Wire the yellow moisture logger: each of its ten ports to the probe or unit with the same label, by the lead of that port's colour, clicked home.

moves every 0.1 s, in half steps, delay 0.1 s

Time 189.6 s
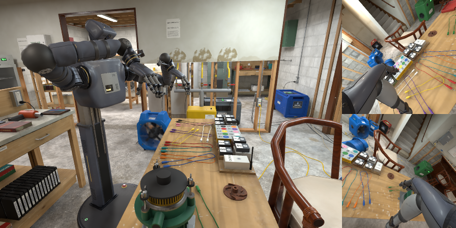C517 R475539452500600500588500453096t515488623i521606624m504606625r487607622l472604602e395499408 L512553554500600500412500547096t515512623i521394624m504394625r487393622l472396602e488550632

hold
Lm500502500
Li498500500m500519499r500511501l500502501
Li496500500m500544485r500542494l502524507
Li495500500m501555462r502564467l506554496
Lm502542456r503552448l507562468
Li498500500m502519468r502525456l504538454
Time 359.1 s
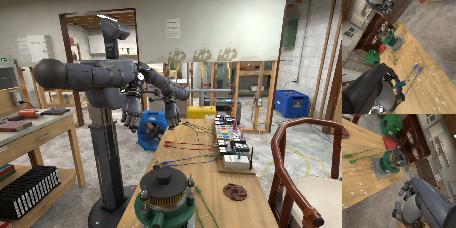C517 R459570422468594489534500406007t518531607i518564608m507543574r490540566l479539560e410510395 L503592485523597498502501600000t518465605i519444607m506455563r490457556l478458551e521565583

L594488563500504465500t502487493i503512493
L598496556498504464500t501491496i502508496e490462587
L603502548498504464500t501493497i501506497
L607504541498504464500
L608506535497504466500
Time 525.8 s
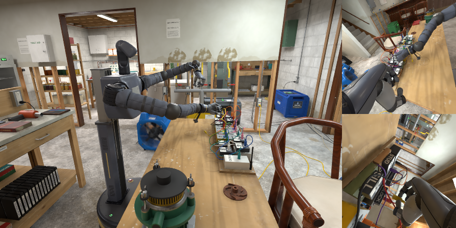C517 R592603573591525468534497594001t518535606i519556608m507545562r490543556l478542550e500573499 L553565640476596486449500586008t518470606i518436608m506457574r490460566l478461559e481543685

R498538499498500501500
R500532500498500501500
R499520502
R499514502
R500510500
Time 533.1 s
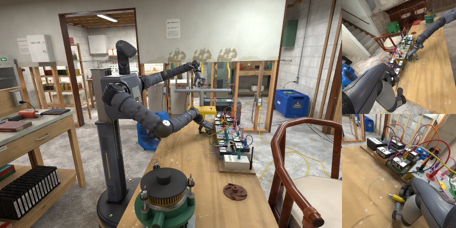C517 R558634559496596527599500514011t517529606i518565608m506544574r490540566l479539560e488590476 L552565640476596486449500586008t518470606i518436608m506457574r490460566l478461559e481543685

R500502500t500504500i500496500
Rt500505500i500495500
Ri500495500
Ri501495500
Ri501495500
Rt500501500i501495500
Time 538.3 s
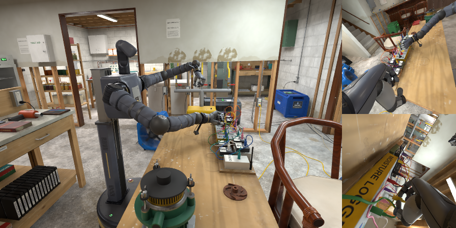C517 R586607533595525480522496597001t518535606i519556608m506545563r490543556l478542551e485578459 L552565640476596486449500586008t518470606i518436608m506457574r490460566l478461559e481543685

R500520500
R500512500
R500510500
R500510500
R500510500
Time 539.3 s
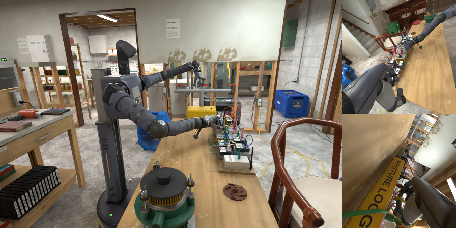C517 R586613533595525480522496598001t517535606i520556608m506545562r490543556l478542551e483584461 L552565640476596486449500586008t518470606i518436608m506457574r490460566l478461559e481543685

R501506496t503522486i502479485m500500501r500500501
R502512494t504526481i502476480
R502516494i505475480r500501500
R500520494
R499526496t505526482m500500499
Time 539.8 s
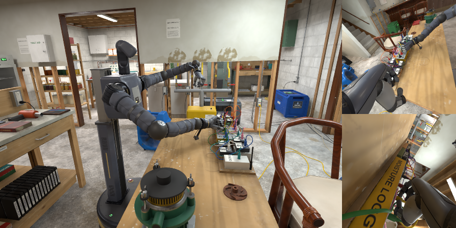C517 R586614532595525480522496598000t517536605i519556608m506545563r490543556l478542551e482585461 L552565640476596486449500586008t518470606i518436608m506457574r490460566l478461559e481543685

R502532494
R502530494
R500530494
R500530494
hold
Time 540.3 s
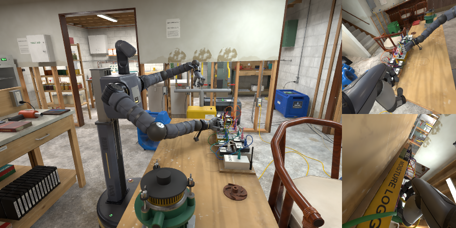C517 R586616532595524480522495598000t515537605i518556608m506545562r490543556l478542551e481588462 L552564640476596486449500586008t518470606i518436608m506457574r490460566l478461559e481543685

R501518496
R502504499
R502500501
hold
hold
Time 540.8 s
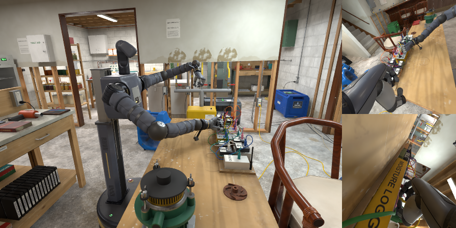C517 R586615532595525480522496597000t516537606i519556608m506545562r490543556l478542551e482587462 L552565640476596486449500586008t518470606i518436608m506457574r490460566l478461559e481543685

R501500498
Rt505521486i505479484m500500502r500499501l500500501
R496494501500500500500t503509495i502492494m500499507r500498504l501499503
R489484501t502497501i500504499m500500508r500499506l501498507
R478460504500500500500t501494502i499507500m500501507r500498508l500498504
R467432507501502502500t500493502i499507500m500500506
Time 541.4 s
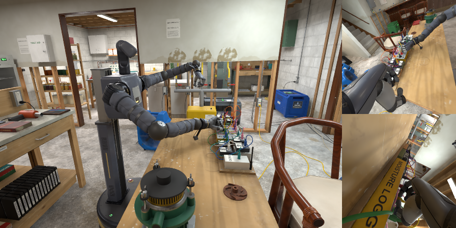C517 R585614533595525480522496597001t518535606i519558608m506544569r490542561l479540556e482586461 L553565640476596486449500586008t518470606i518436608m506457574r490460566l478461559e481543685

R460418509504506514500t500496500i499505500m500499504l500500502
R455410510505510524500i499501500e525396478
R455406510508516536500t500501499r500500501e528382489
R455404510511522547500i500499500l500500502e528378504
R453404511517522551500
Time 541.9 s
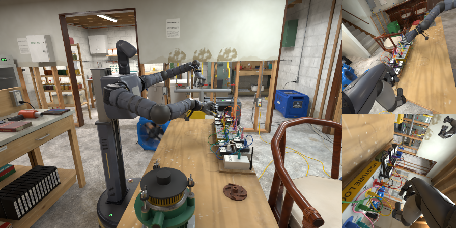C517 R573590534585546473533496594008t518530607i518563608m506544574r490540566l479539558e487563455 L553565640476596486449500586008t518470606i518436608m506457574r490460566l478461559e481543685

R454408509519522551500
R455424510521522550500
R458442509523522548500
R463468506523520542500
R469486506520516533500
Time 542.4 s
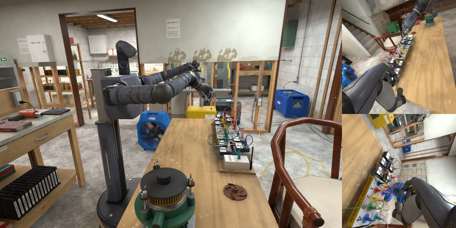C517 R559571537548583471552499585008t518531607i518563608m506544574r490540566l478539560e490540458 L553565640476596486449500586008t518470606i518436608m506457574r490460566l478461559e481544685

R480496503513510520500
R491500502505504510500
R498502499501502504500
hold
hold
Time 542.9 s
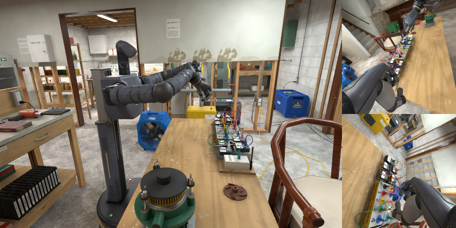C517 R555570538534591475558500581008t518531607i518563608m506544574r490540566l478539560e490539459 L553565640476596486449500586008t518470606i518436608m506457574r490460566l478461559e481544685

hold
hold
hold
hold
hold
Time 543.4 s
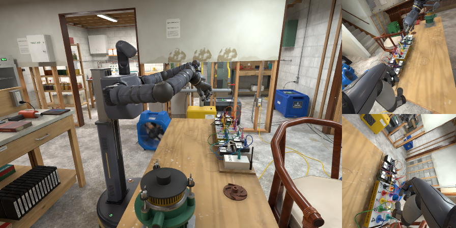C517 R555570538534591475558500581008t518531607i518563608m506544574r490540566l478539560e491539459 L553565640476596486449500586008t518470606i518436608m506457574r490460566l478461559e481544685

hold
hold
hold
hold
hold
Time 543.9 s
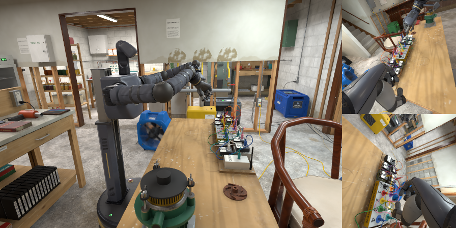C517 R555570538534591475558500581008t518531607i518563608m506544574r490540566l478539560e491539459 L553565640476596486449500586008t518470606i518436608m506457574r490460566l478461559e481544685

done
